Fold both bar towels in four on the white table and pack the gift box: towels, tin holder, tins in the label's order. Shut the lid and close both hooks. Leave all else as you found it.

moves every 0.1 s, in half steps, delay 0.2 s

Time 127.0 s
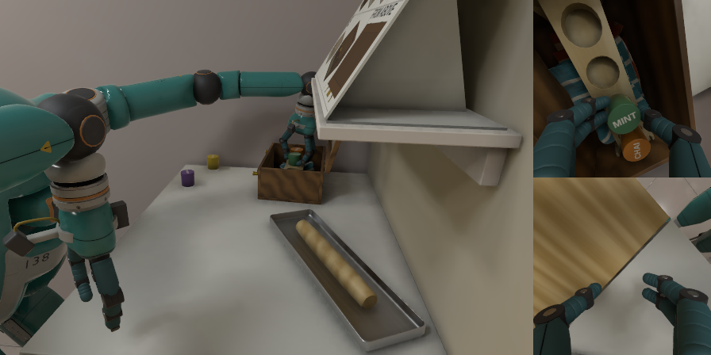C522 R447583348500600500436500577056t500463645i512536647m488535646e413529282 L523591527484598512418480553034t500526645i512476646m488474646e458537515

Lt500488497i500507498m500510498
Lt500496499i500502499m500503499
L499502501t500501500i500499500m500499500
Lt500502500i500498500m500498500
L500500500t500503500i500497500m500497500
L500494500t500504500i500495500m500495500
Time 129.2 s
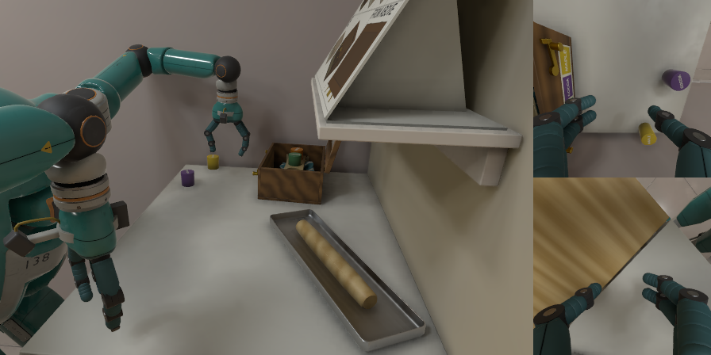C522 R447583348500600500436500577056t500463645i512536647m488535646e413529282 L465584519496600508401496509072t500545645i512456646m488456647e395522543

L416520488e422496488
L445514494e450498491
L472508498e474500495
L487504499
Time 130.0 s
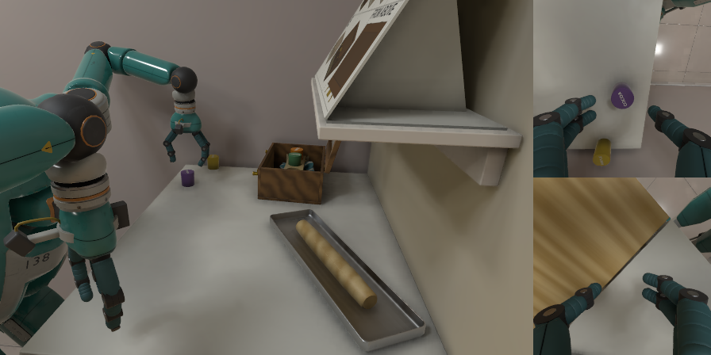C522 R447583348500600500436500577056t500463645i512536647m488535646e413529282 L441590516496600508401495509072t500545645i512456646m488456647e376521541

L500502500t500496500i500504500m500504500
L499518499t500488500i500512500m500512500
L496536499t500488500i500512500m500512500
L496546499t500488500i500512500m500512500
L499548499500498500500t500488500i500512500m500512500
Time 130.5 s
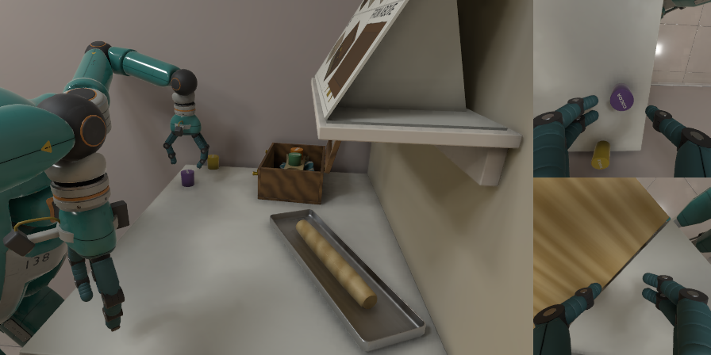C522 R447583348500600500436500577056t500463645i512536647m488535646e413529282 L441595516496600508401495509052t500534645i512466647m488466647e377520541

L499538499t500489500i500512500m500512500
L500524500t500496499i500503499m500503499
L500510500t500491497i500506498m500507498
Lt500485495i500508497m500511497
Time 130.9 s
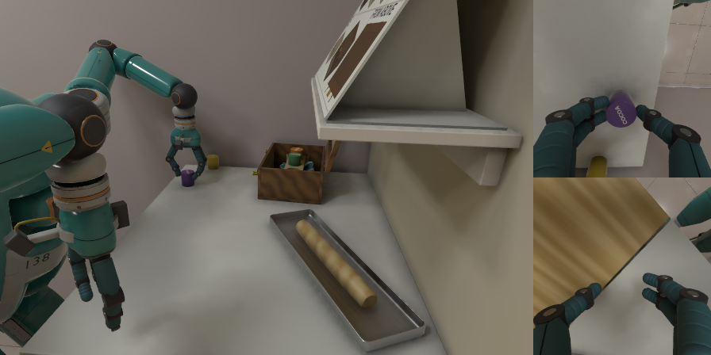C522 R447583348500600500436500577056t500463645i512536647m488535646e413529282 L441602516496600508401495509035t500527646i512475646m488474647e379520541

Lt500484495i500510498m500512497
Li500511497m500513496
Lt500485495m500514496
hold
hold
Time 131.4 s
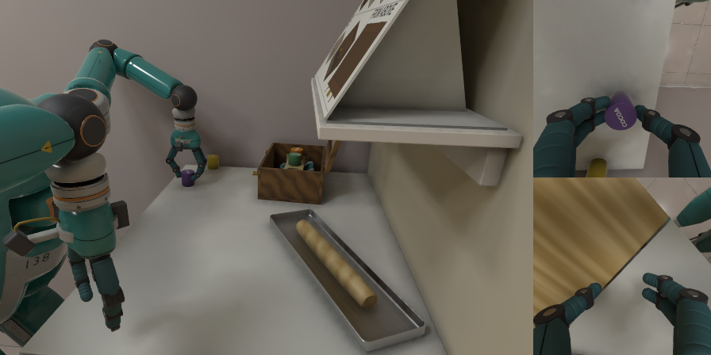C522 R447583348500600500436500577056t500463645i512536647m488535646e413529282 L441602516496600508401495509032t500525645i512476646m488474646e379520541

L500474500e489508500
L503448500t500490497i500506499m500510498
L514434500
L531432500500502500500t500489497i500507499
L561444498t500487496i500509498m500512497
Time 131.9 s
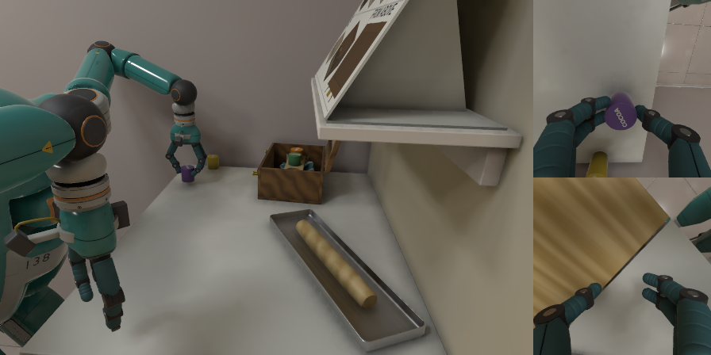C522 R447583348500600500436500577056t500463645i512536647m488535646e413529282 L442593516496600508400495509033t500525645i512476646m488474646e377520541

L588460496499502501500t500486495i500510497m500513496
L605468496499504501500t500485495i500511497m500514496e608510510
L607468496e609514503
L609468494501502499500e607512493
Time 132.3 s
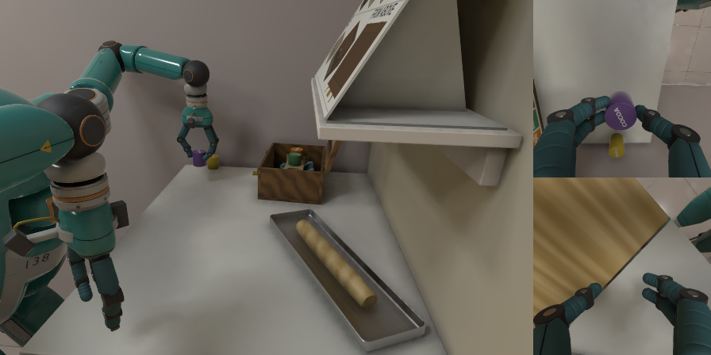C522 R447583348500600500436500577056t500463645i512536647m488535646e413529282 L459583515495600507401495511032t500525645i512476646m488474646e394521543

L607470493501502499500
L609474494501504499500
L607478496
L605490496
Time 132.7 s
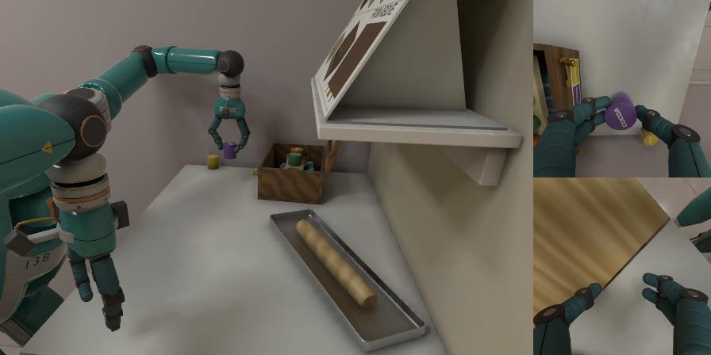C522 R447583348500600500436500577056t500463645i512536647m488535646e413529282 L482576514495600507401495512032t500525645i512476646m488474646e417524540

L602498496500502497500
L602504496
L599508496e580512450
L590518496
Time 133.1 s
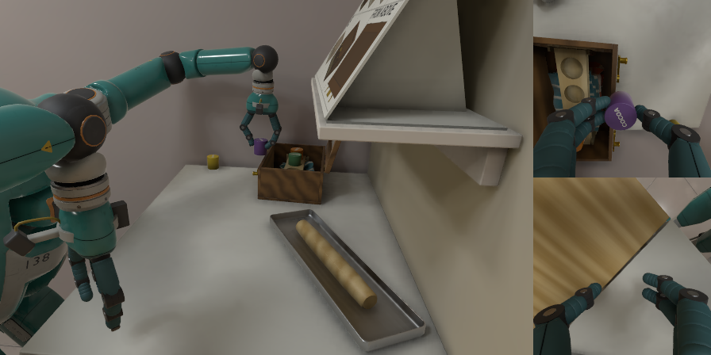C522 R447583348500600500436500577056t500463645i512536647m488535646e413529282 L502575514496600507401495514032t500525645i512476646m488474646e437528532

L579526496
L548534499501502499500
L518534501
L503524503t500488496i500508498m500512497
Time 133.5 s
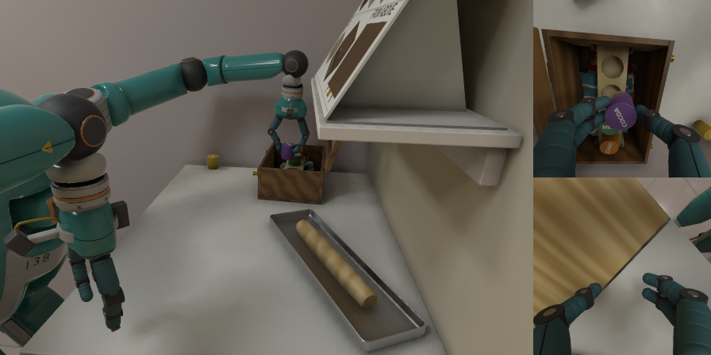C522 R447583348500600500436500577056t500463645i512536647m488535646e413529282 L520580513495600507401495514032t500525645i512476646m488474646e450531522

L499514501t500490497i500506498m500510497
hold
hold
L500500500
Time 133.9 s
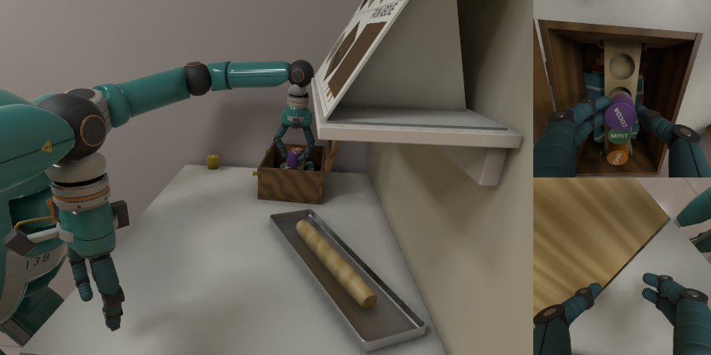C522 R447583348500600500436500577056t500463645i512536647m488535646e413529282 L521584513496600508401495515033t500525645i512476646m488474646e450532523

hold
L500500500500500497500
L496504501498500487500
L493508502497498480500
L492512500497498480500
